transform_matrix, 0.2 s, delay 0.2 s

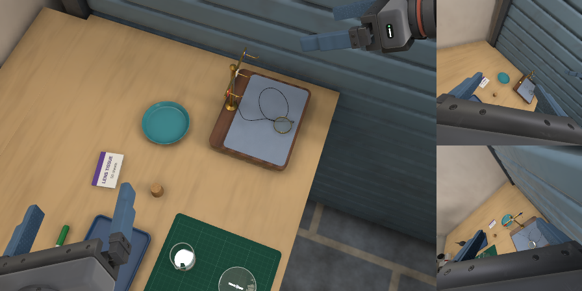R 806 -97 316, 63 52 -58, 38 -85 -36, 110. L 723 319 342, 78 -43 -46, -35 -90 26, 110. Camera 537 235 803, 35 -19 -92, -49 -87 -1
right matrix: 0.676 0.382 0.630 0.806 -0.004 -0.853 0.522 -0.097 0.737 -0.355 -0.575 0.316; gripper: 0.110
left matrix: 0.521 -0.345 0.781 0.723 0.042 -0.903 -0.428 0.319 0.853 0.256 -0.456 0.342; gripper: 0.110

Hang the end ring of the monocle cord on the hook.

right matrix: 0.664 0.403 0.630 0.805 0.028 -0.855 0.517 -0.090 0.747 -0.326 -0.579 0.302; gripper: 0.078
